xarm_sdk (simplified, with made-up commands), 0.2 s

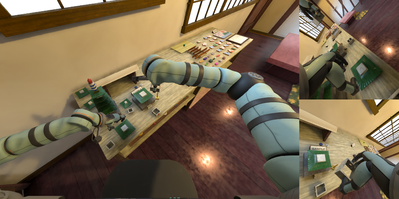R 498 -30 225, 0 0 -100, 97 -23 0, 28, tips 13 12 91, 13 68 92, 5 38 53. L 355 172 77, -1 0 -100, -70 72 1, 28, tips 13 -12 90, 13 -67 91, 5 -37 63. Base. Head 0 46. Camera 140 1 596, 60 0 -80, 0 -100 0
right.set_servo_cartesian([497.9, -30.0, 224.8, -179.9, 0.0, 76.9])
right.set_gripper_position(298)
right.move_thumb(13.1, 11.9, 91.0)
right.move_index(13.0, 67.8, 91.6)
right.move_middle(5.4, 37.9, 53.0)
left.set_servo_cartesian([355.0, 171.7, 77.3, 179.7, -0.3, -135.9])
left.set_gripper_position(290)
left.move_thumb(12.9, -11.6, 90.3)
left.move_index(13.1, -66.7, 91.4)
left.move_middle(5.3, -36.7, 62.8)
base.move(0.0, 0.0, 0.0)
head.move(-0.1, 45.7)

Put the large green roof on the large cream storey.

right.set_servo_cartesian([506.4, 3.0, 208.1, -179.9, 0.0, 67.9])
right.set_gripper_position(140)
right.move_thumb(13.5, 18.5, 90.0)
right.move_index(14.0, 60.4, 90.4)
right.move_middle(5.4, 37.9, 52.9)
left.set_servo_cartesian([358.2, 150.5, 57.7, 179.8, -0.1, -135.9])
left.move_thumb(12.7, -11.7, 91.0)
left.move_index(13.2, -66.8, 91.3)
left.move_middle(5.3, -35.9, 62.2)
base.move(0.0, 0.1, 0.0)
